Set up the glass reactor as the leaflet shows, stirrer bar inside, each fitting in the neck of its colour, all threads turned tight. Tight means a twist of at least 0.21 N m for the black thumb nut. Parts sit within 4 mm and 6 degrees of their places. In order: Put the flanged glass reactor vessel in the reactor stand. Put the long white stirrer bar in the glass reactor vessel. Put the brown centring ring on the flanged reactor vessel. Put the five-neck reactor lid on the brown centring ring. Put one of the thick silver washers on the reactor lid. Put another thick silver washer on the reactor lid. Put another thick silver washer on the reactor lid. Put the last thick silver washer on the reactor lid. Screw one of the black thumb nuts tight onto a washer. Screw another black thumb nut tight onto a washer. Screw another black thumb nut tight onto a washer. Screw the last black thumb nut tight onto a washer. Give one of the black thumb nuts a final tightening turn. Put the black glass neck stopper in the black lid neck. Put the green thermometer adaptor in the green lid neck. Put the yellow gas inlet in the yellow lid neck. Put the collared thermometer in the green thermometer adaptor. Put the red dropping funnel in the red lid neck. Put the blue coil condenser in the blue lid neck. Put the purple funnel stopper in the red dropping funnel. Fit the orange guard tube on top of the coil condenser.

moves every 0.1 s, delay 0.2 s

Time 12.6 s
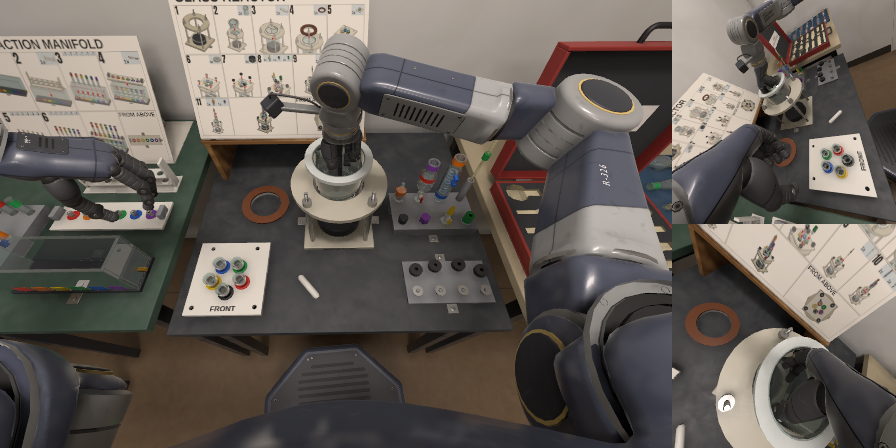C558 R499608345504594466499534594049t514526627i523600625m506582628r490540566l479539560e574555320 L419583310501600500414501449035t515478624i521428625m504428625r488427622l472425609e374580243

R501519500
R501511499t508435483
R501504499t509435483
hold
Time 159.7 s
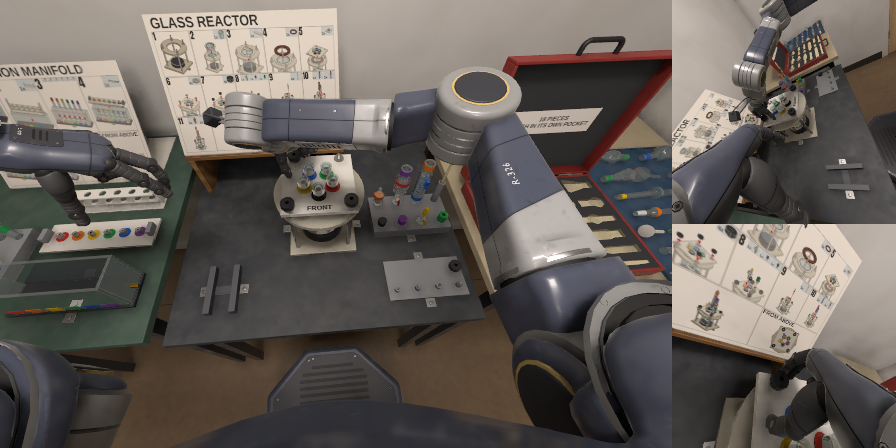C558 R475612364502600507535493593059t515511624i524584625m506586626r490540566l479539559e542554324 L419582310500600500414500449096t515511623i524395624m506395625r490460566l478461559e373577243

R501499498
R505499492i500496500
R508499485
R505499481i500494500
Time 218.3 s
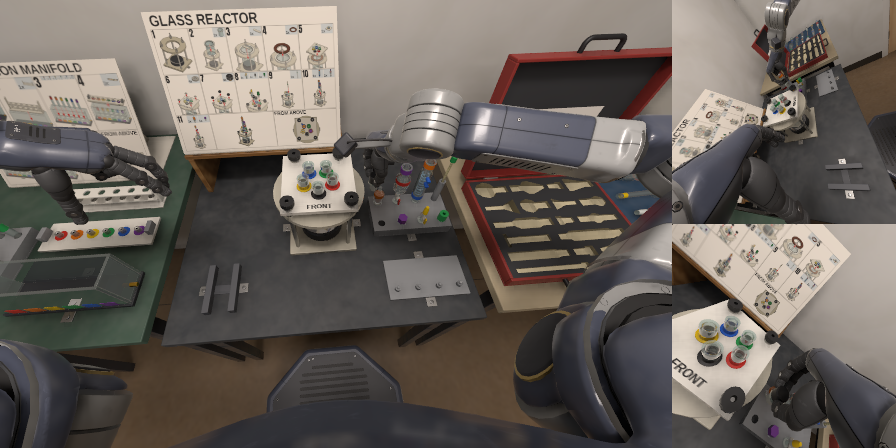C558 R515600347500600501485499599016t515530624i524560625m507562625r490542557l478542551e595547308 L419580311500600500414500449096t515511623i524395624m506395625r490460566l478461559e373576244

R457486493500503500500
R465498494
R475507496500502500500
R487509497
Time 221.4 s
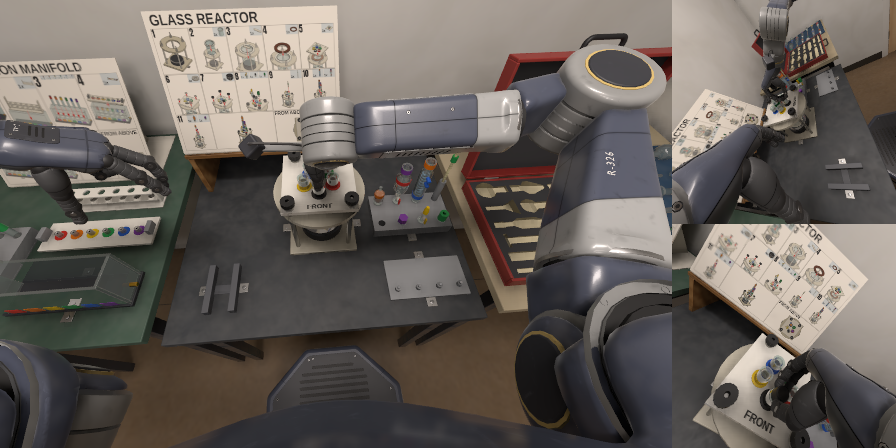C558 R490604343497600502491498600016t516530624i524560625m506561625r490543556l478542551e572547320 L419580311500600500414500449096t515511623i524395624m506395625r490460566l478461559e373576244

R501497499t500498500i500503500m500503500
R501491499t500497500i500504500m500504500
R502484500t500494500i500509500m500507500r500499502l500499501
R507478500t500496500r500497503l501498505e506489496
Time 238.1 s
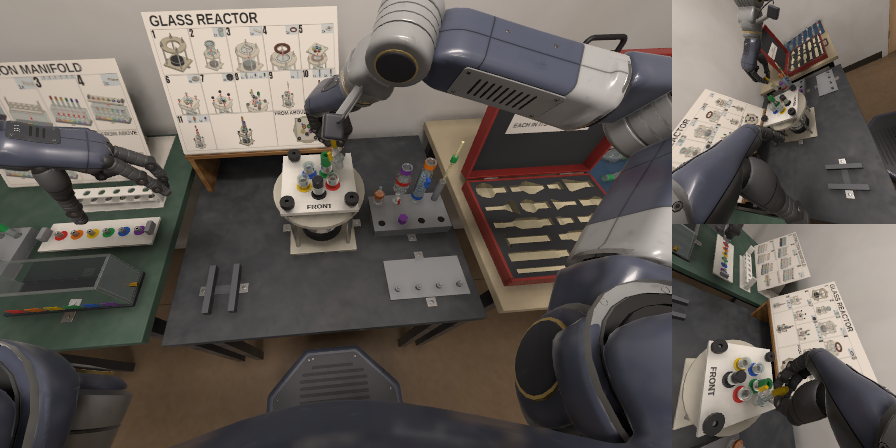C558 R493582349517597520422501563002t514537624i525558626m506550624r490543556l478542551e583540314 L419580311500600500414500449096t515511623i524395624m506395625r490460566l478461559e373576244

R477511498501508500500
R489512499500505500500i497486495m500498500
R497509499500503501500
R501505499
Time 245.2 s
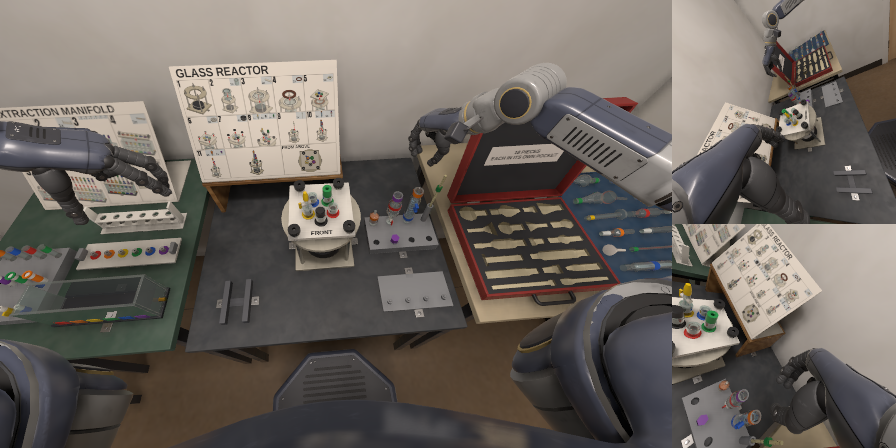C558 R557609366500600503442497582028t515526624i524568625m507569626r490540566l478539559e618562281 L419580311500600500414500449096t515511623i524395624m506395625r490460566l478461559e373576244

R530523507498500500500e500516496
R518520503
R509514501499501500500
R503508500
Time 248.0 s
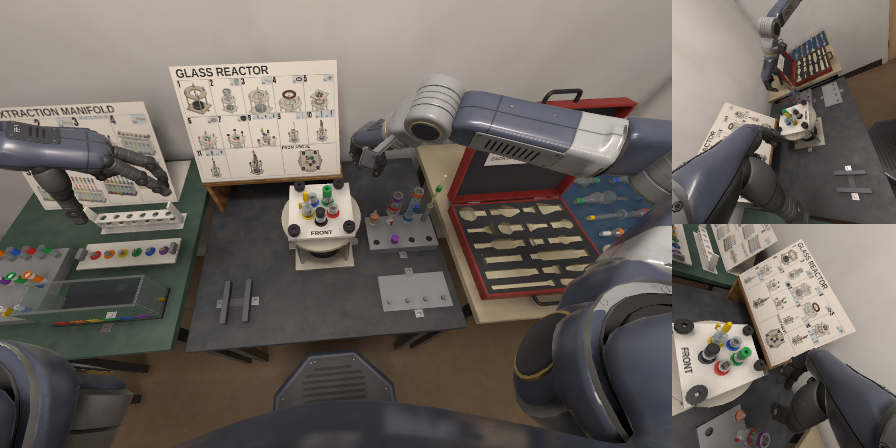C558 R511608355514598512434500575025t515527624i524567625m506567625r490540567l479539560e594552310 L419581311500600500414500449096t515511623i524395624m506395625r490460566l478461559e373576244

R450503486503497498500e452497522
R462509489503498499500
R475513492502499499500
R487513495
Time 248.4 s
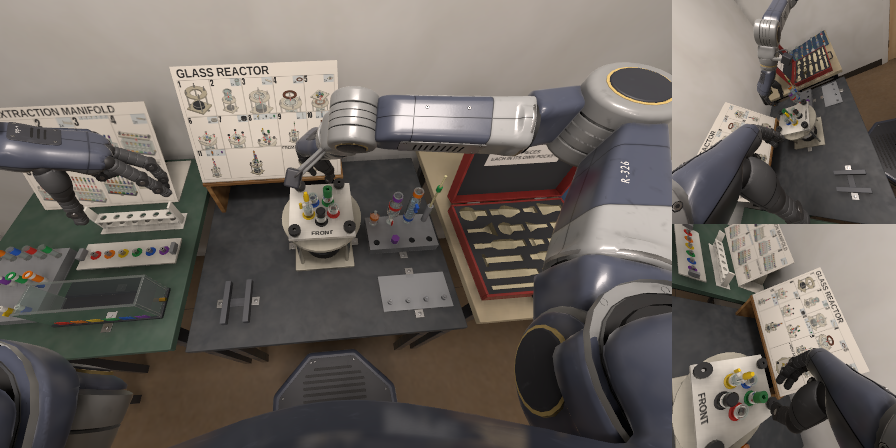C558 R487607349518597517430500572025t515527624i524567625m506567625r490540567l479539560e574550320 L419580310500600500414500449096t515511623i524395624m506395625r490460566l478461559e373576244

R496510497500499500500
R501505499
R501502499
hold
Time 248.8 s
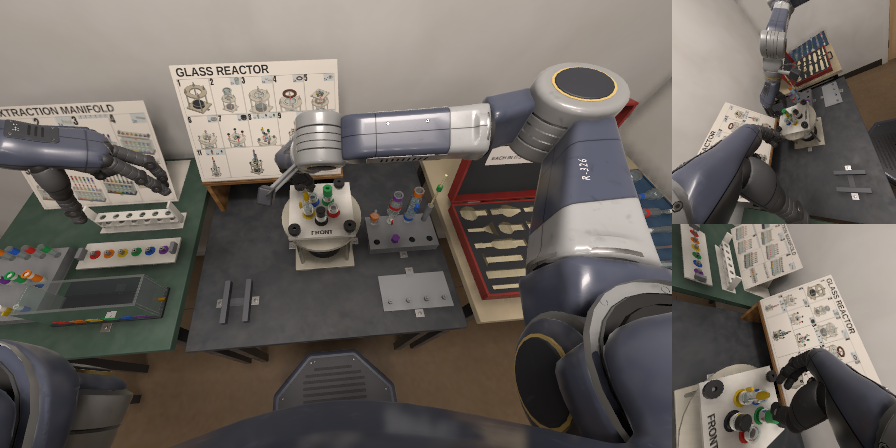C558 R481613348519597518430500571025t515527624i524567625m506567625r490540567l479539560e569553322 L419580311500600500414500449096t515511623i524395624m506395625r490460566l478461559e373576244

hold
hold
hold
hold
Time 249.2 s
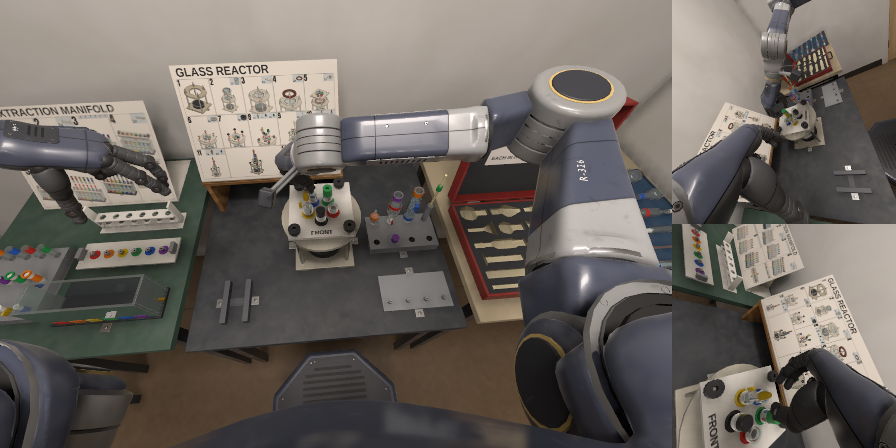C558 R481613348518597518430500571025t515527624i524567625m506567625r490540567l479539560e569553322 L419580310500600500414500449096t515511623i524395624m506395625r490460566l478461559e373576244

hold
R502499499
R503500499
hold
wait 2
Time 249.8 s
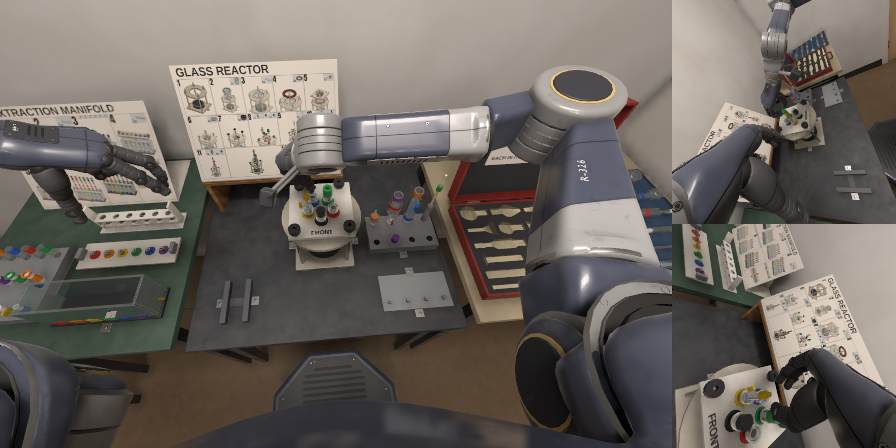C558 R482613348518597518429500571025t515527624i524567625m506567625r490540567l479539560e570553322 L419580311500600500414500449096t515511623i524395624m506395625r490460566l478461559e373576244

R501510499
R501520500t500501500i500498500m500498500
R501522500t500503500r500500499e497510501
R501519499t500502500i500497500m500497500
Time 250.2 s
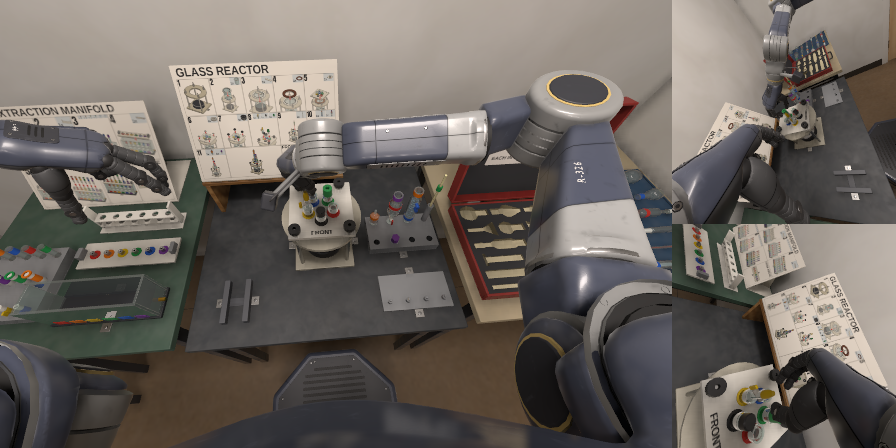C558 R482618348518597518429500571025t515527624i524567625m506567625r490540567l479539560e569556322 L419580311500600500414500449096t515511623i524395624m506395625r490460566l478461559e373576244

R501510499t500503500i500495500m500495500
R501502499t500503500
Ri500495500m500495500
Rt500503500i500495500m500495500
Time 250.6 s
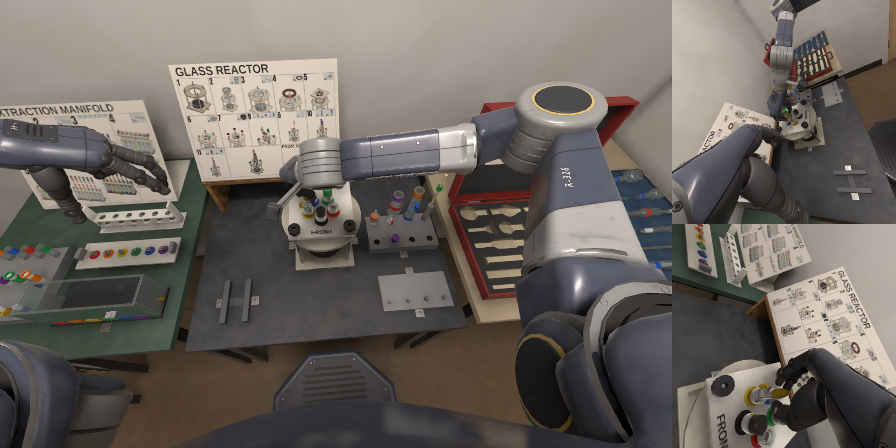C558 R482623348518597518430500571017t515530624i524562625m506562625r490540566l479539560e569558322 L419580310500600500414500449096t515511623i524395624m506395625r490460566l478461559e373576244

Rt500503500i500495500m500495500
Ri500495500m500495500
Rt500501500i500499500m500495500
Rt500499500m500495500
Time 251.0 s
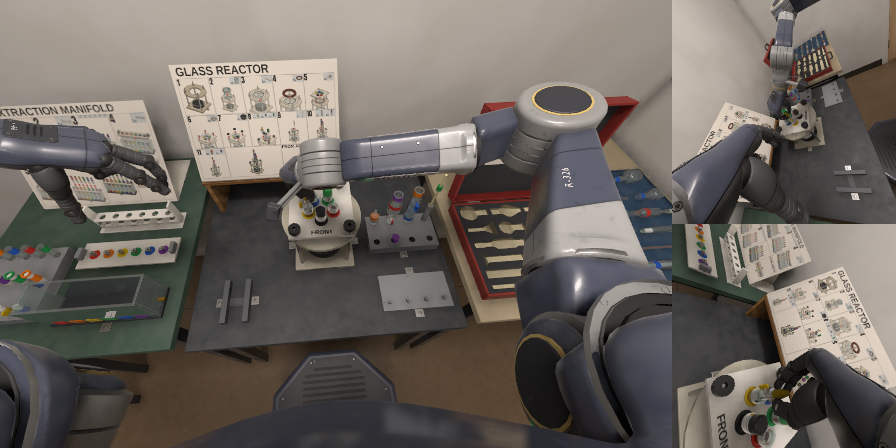C558 R482623348518597518430500571010t515533624i524558626m506557625r490540566l479539560e569558322 L419580311500600500414500449096t515511623i524395624m506395625r490460566l478461559e373576244

Rt500502499i499497499m500499499
Rt501509498i499494498m500498498r500500499l500500498
Rt501514496i499493498m499497497r500500497
Rl501500497
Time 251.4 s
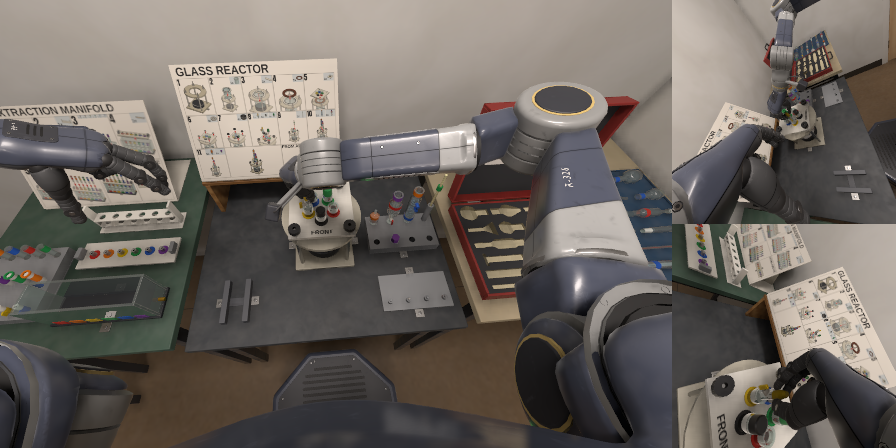C558 R482622348518597518430500571008t515533624i524556625m507554625r490540566l479539559e569558322 L419580311500600500414500449096t515511623i524395624m506395625r490460566l478461559e373576244

R501498499i498493498m499496498r500500497
R501497499t501510497i498492497r500500497l501501497
R501496499r500500497
Rr500500497l500500498
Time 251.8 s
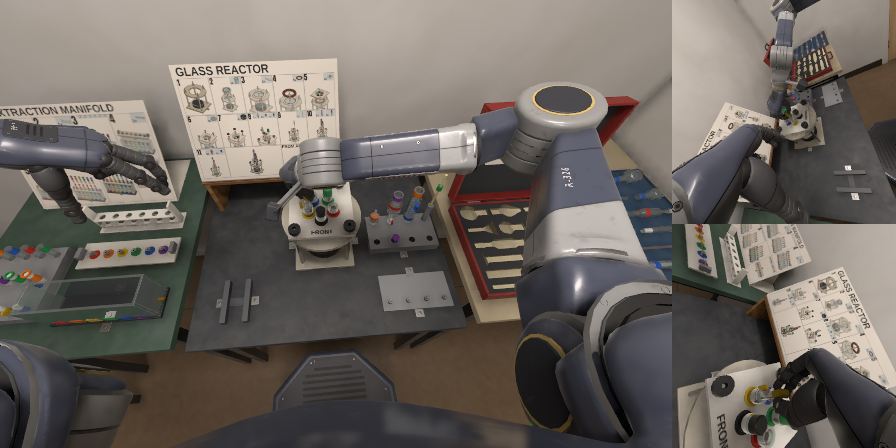C558 R481622348518597518429500571005t515535624i524557626m506553624r490540562l479539556e569558322 L419580310500600500414500449096t515511623i524395624m506395625r490460566l478461559e373576244

R501498499t502511497r500500497l500500498
hold
Rt502512496i498492497r500501498l500501498
hold
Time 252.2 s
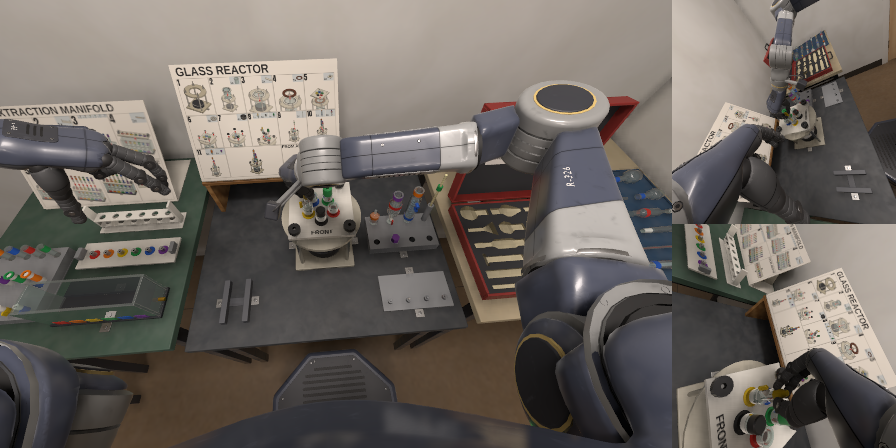C558 R481621348518597518429500571005t514535624i524556626m506553624r491540558l479540553e569557322 L419580310500600500414500449096t515511623i524395624m506395625r490460566l478461559e373576244

R501499499501501500500
R501499499501504500500i498491497r499501499l500501499
R501500498501507500500t502512496
R501500499502508501500
R501500499502508501500r500501499
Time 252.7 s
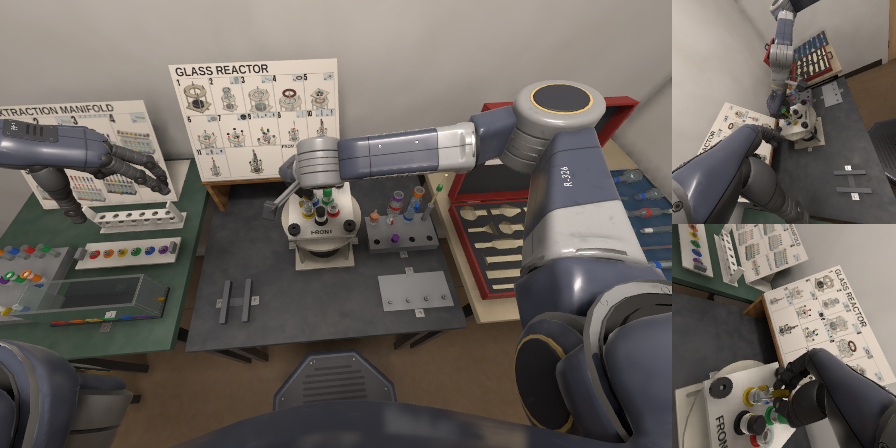C558 R481621348519596518433499574005t514535624i524556626m506553624r490541557l478541552e568557322 L419580310500600500414500449096t515511623i524395624m506395625r490460566l478461559e373576244

R501500498502508500500
R501500498502508500500
R501501499
R501503499500501500500e497498501
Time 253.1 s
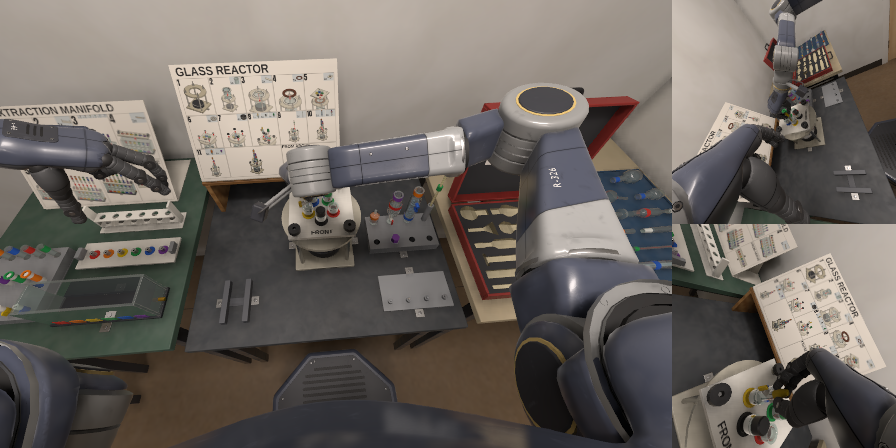C558 R481622348521596518442497582005t514535624i524556626m506553624r490542556l478542551e565559323 L419580311500600500414500449096t515511623i524395624m506395625r490460566l478461559e373576244

Re500498500
hold
R502500499t503513496i498490496r500501500
hold
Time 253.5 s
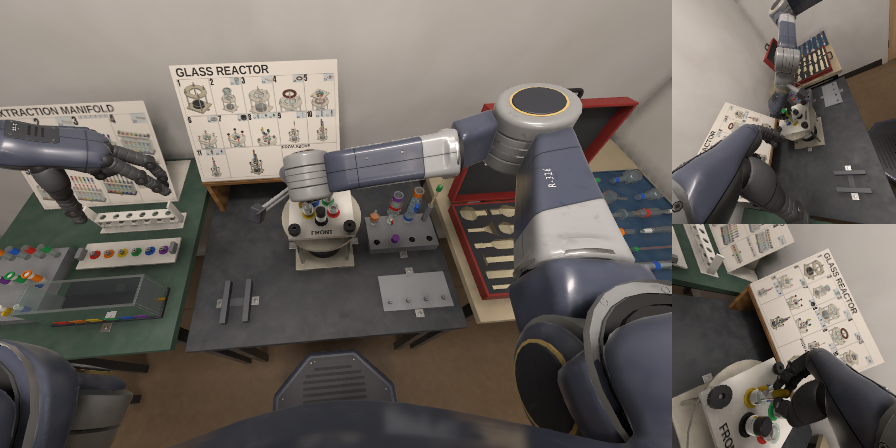C558 R481623348521596518444496583005t514535624i524556626m506553624r490542556l478542551e563559323 L419580311500600500414500449096t515511623i524395624m506395625r490460566l478461559e373576244

Rt502510497i498492497m500497499
R501499499t501503499i499498499m500499500
Rt500499500i500501500m500501500r500499500
Rt500498500i500502500m500502500
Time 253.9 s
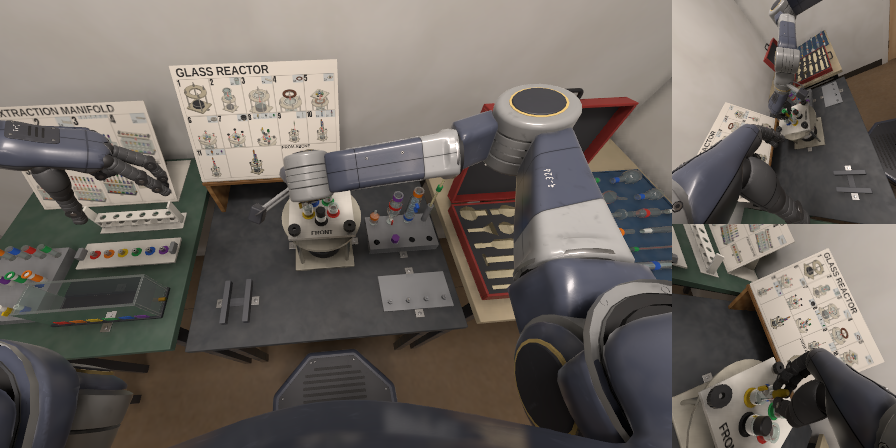C558 R481623348521596518444496583005t514535624i525556626m506553624r490543556l478542551e563559323 L419580311500600500414500449096t515511623i524395624m506395625r490460566l478461559e373576244

R501497499t500497500i500503500m500504500
R501491499t500496500i500504500m500505500
R502484499i499506500m500506500r500499502l500499501
R503477499t501493500i499510499m500510500r500499504l500499504
R507472500t501496501i499507500m500509501l500499503e508484498
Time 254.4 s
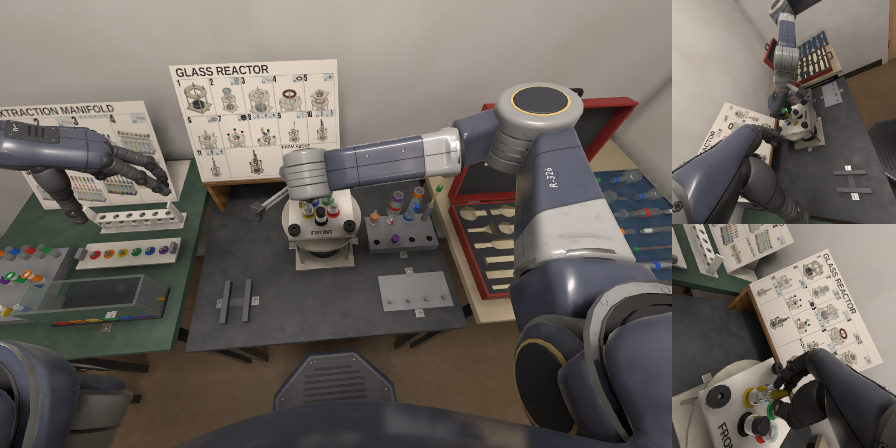C558 R481621348521596518444496583012t514531624i525559626m506557625r490542556l478542551e563558323 L419580310500600500414500449096t515511623i524395624m506395625r490460566l478461559e373576244

R519472504499500501500r500499506l501499506e521482494
R533475507498500502500t500499500m501503500
R547480510497500503500r500500504
R557485513497500504500r500500502l500500502e560498474
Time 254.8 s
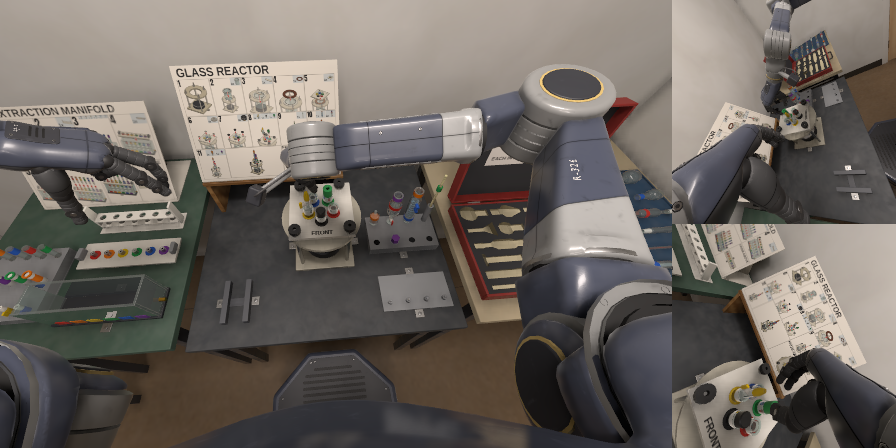C558 R487608349520596517444497583027t515526625i524568626m506568625r490540562l479540556e574550320 L419580311500600500414501449096t515511623i524395624m506395625r490460566l478461559e373576244

R562491514496499504500r500500502e560502467
R563495514496499504500e555506462
R563499514496500504500e549510459
R562502514496500504500e541513459
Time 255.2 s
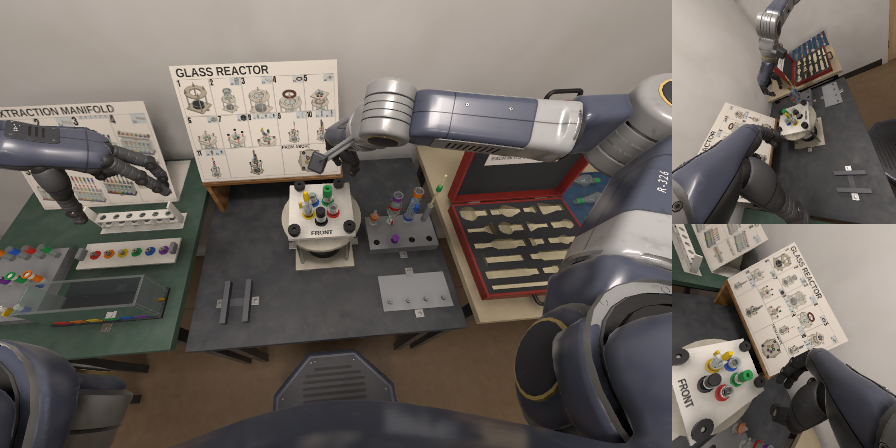C558 R508604354515598513444498583028t515525624i524568626m507568625r490540565l479540559e593551310 L419580310500600500414500449096t515511623i524395624m506395625r490460566l478461559e373576243

R562505515496500504500e534515460
R562509514496500504500e526517464
R561512514497500504500e519518469
R559515514497499504500e513519475
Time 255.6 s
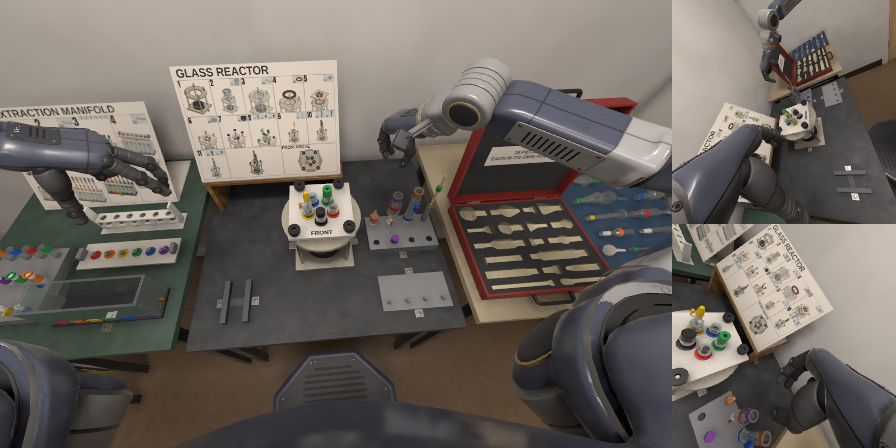C558 R536605361509599507444499583028t515525624i524568626m507568625r490540566l479540559e612557292 L419581311500600500414500449096t515511623i524395624m506395625r490460566l478461559e373576244

R552518512497499503500
R543520509498500502500
R531522506499500501500
R520520504499500501500
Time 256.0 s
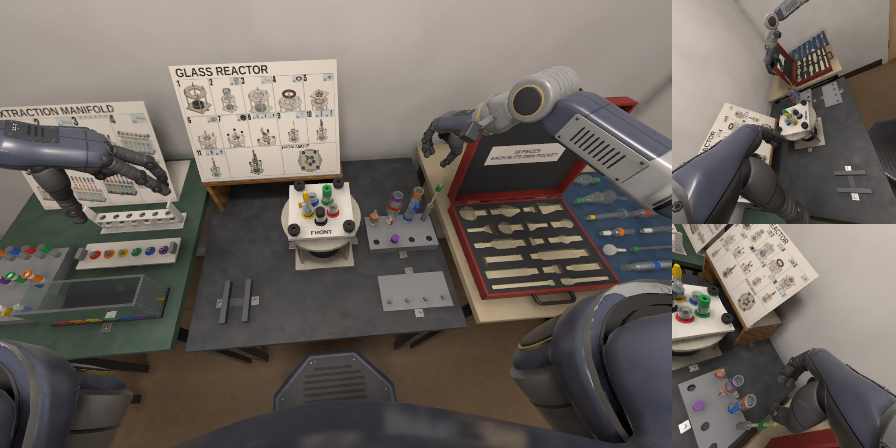C558 R564613368502600502444499583028t515525624i524568626m507568625r490540566l479540559e619568279 L419580311500600500414500449096t515511623i524395624m506395625r490460566l478461559e373576244

R511515502
R504509500e499502501
R501505499
hold
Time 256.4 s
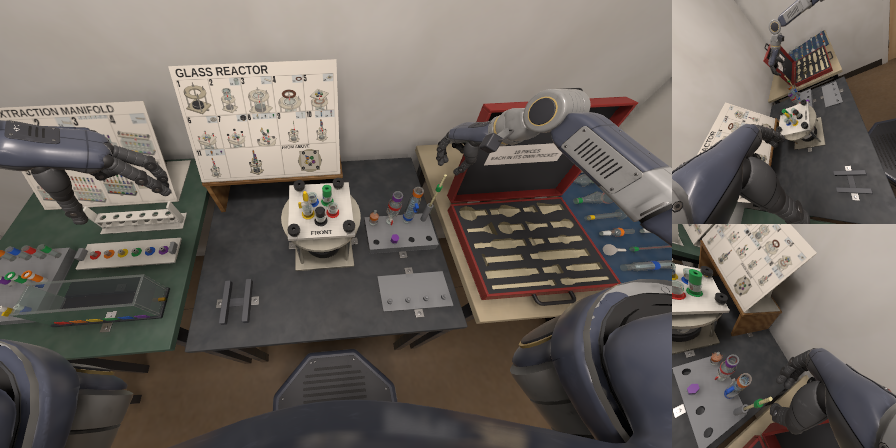C558 R571621369500600500444500583028t515525624i524568626m507568625r490540566l479540559e619572278 L419580311500600500414500449096t515511623i524395624m506395625r490460566l478461559e373576244

R500500499
hold
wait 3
R499499499
hold
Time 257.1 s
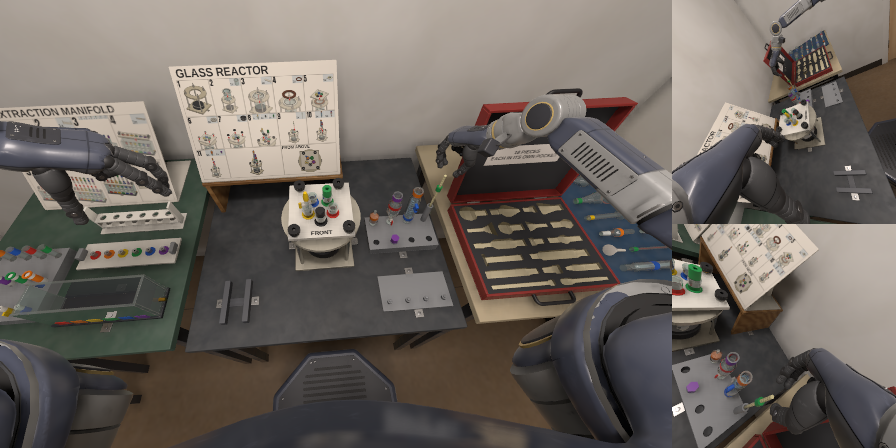C558 R572622370500600500444500583028t515525624i524568626m507568625r490540566l479540559e619572278 L419581311500600500414500449096t515511623i524395624m506395625r490460566l478461559e373576244

hold
hold
R500506499
R499514499500499500500
R499522499
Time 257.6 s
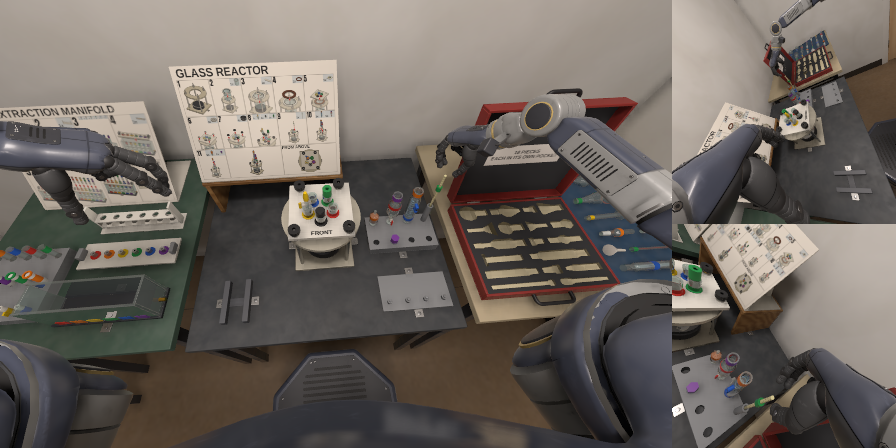C558 R571622370500600501444500583028t515525624i524568626m507568625r490540566l479540559e618573278 L419581311500600500414500449096t515511623i524395624m506395625r490460566l478461559e373576244

R500527500
R500528499500500501500e496513501
R500526499t500502500i500498499m500498500
R500520499500500500500t500504499i500497499m500499500
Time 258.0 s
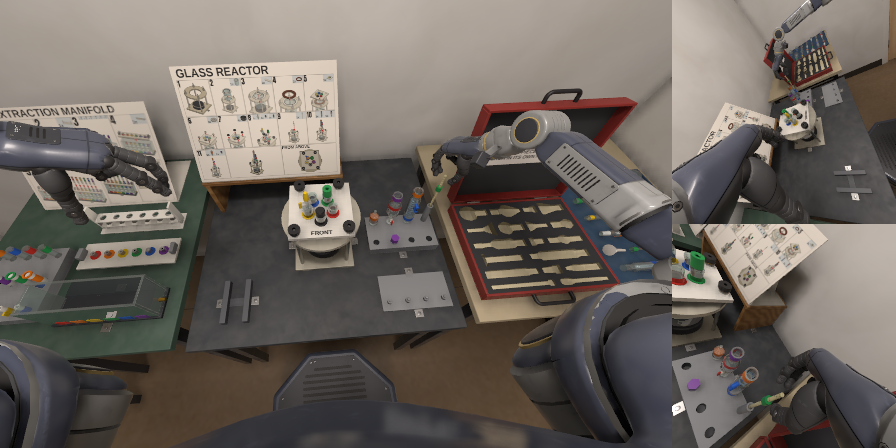C558 R571631370500600500443500582028t515525624i524568626m507568625r490540566l479540559e617578278 L419581311500600500414500449096t515511623i524395624m506395625r490460566l478461559e373576244

R500513499t500502500i500496500m500498500
Rt500503500m500496500
R500501498t500502501i500497501
Rt500503500i500495500m500496500
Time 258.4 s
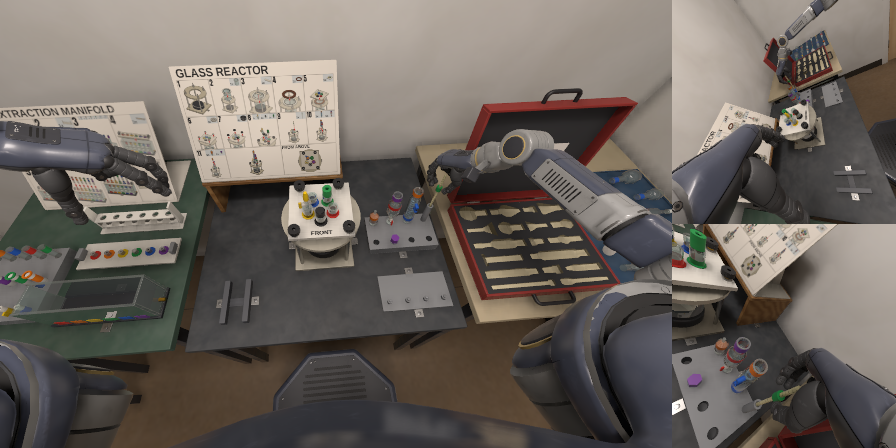C558 R571641370500600500443500582023t515528624i524565625m507567625r490540566l479540559e616582278 L419580311500600500414500449096t515511623i524395624m506395625r490460566l478461559e373576244

R500499499t500504501i500494500m500496501
Rt500504500i500494499m500496500
Rt500504500i500494500m500495500
Rt500506500i500495500m500494500
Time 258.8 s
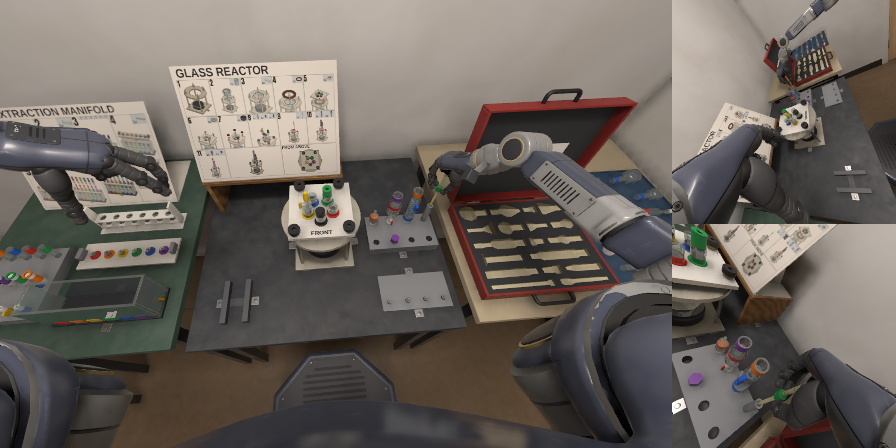C558 R571641370500600500443500582014t515531625i524559626m507562625r490540566l479540559e616582278 L419580311500600500414500449096t515511623i524395624m506395625r490460566l478461559e373576244

Rt500501500i500495500
Rt500504499i500498499m500499499
Rt501511496i499496498m499496497r500500498l500500499
Rt502518493i498495497m499494496r500500497l500500497
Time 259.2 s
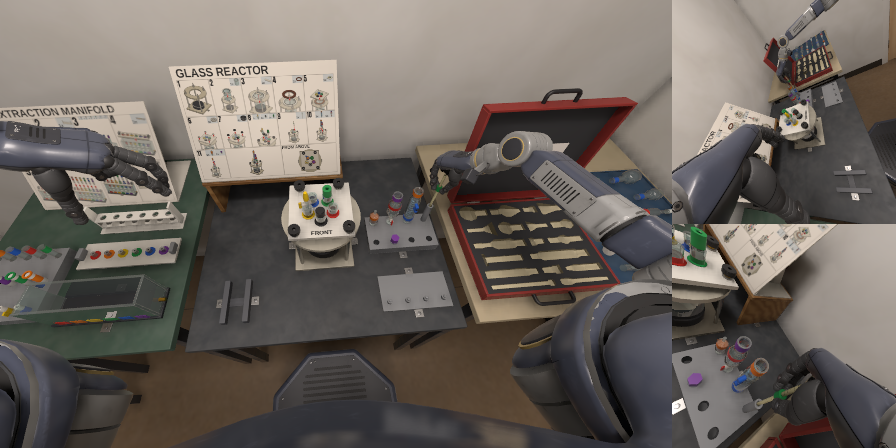C558 R571641370500600500443500582009t515532625i524554626m507557626r490540566l479540559e616582278 L419581311500600500414500449096t515511623i524395624m506395625r490460566l478461559e373576244

R500498499t502518493i498493497m499492496l501500497
R500492499i498492497m500491496r500500497
R500484499t501516495r500500497l501501498
R500477499l500500498
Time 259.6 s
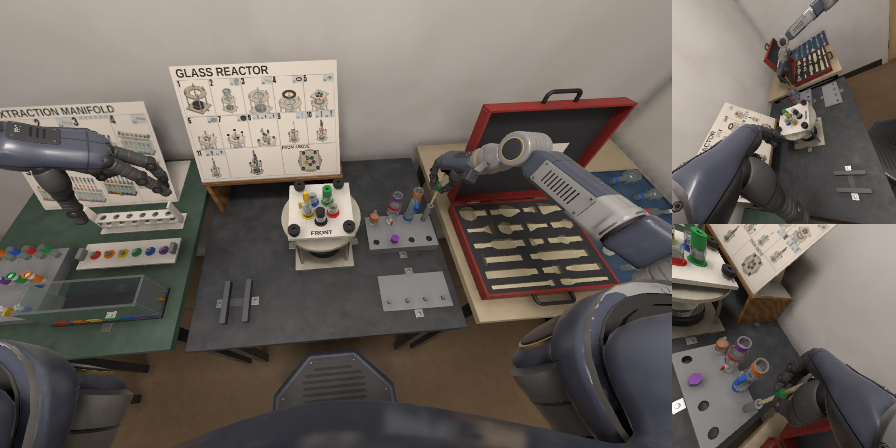C558 R571640370500600500443500582006t515536624i524555625m506558625r490540563l479540557e616582278 L419581311500600500414500449096t515511623i524395624m506395625r490460566l478461559e373576244

R500472499r500500497l500500498e504483503
R500470499l500500498
R500470499r500501497l500501498
R500470499
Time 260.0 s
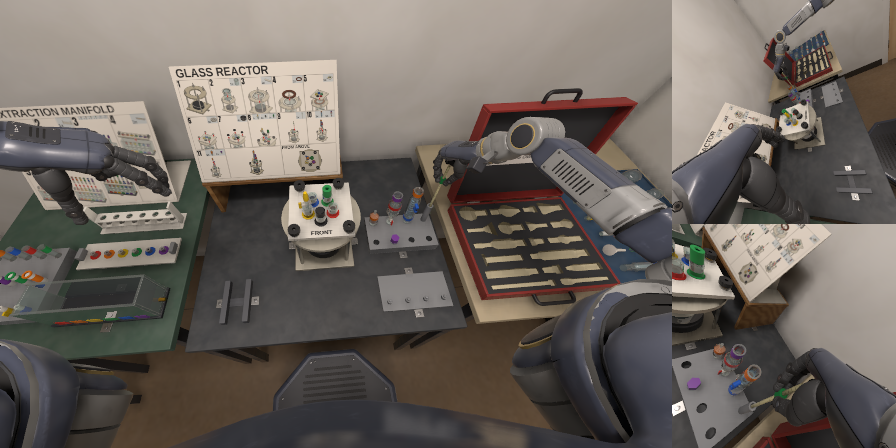C558 R571631370500600500443500582006t515535624i523554625m507558625r491540560l479540555e617577278 L419580311500600500414500449096t515511623i524395624m506395625r490460566l478461559e373576244

R499469498l500501498
R494464495r499501498e503479501
R488459491e503475501
R478456485e501475503
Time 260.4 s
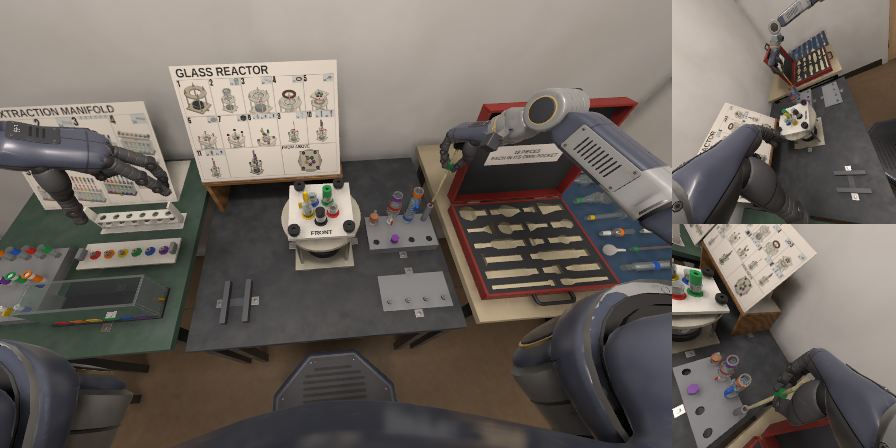C558 R570616369500600500443500582006t515535624i524554625m507558625r491541557l479541552e619568278 L419580311500600500414500449096t515511623i524395624m506395625r490460566l478461559e373576244

R467456481r500502499e500473505
R459459480e496471509
R453463480e492470514
R448468482e487471520
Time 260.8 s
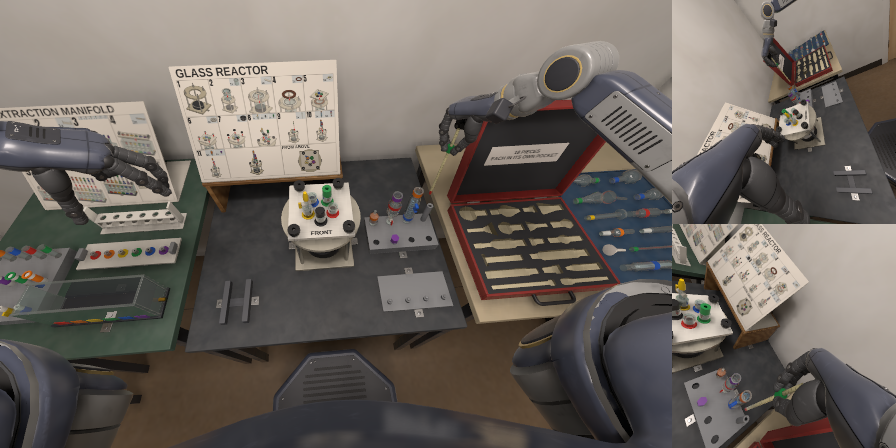C558 R559597363500600500443500582006t515535624i523554625m507558625r490542556l478541551e619556280 L419580311500600500414500449096t515511623i524395624m506395625r490460566l478461559e373576244

R445472485e482481528
R442476488e475495538
R441480492e468499543
R440485497
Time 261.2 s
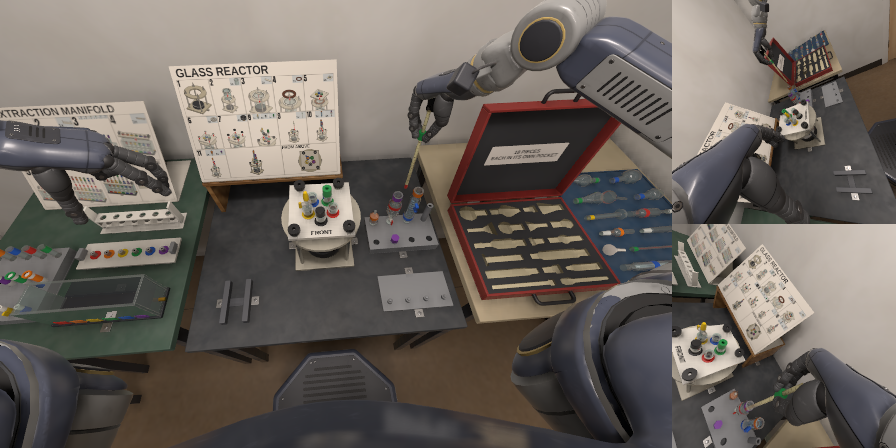C558 R535583356500600500443500582006t515535624i523554625m507558625r490543556l478541551e611547292 L419580311500600500414500449096t515511623i524395624m506395625r490460566l478461559e373576244

R440490500
R445497503e458487532
R453504505e462491525
R465511506
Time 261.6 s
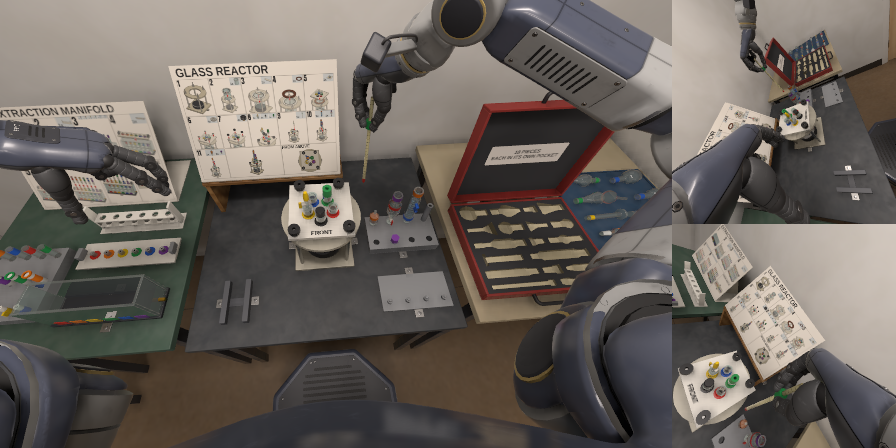C558 R508577355500600500443500582006t515535624i523554625m507558625r490543556l478541551e594543309 L419580311500600500414500449096t515511623i524395624m506395625r490460566l478461559e373576243

R478515505
R490513503
R497509500
R501505499
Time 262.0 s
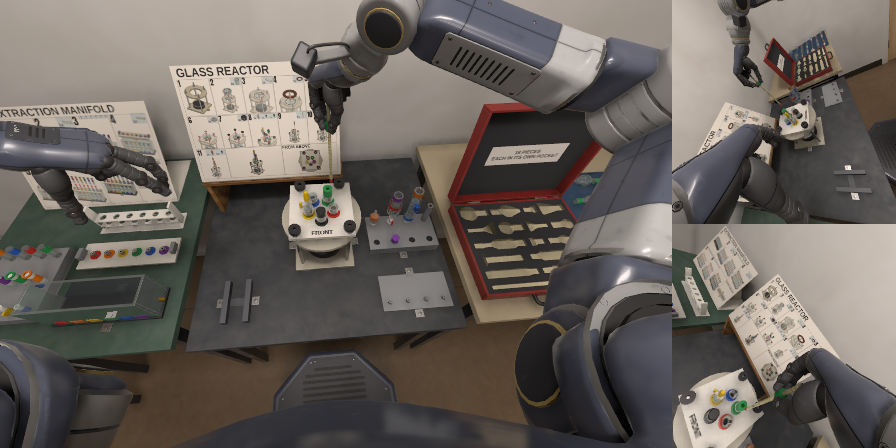C558 R494583358500600499443500582006t515535624i523554625m507558625r490543556l478541551e585544315 L419581310500600500414500449096t515511623i524395624m506395625r490460566l478461559e373576243

hold
R502500499
hold
hold
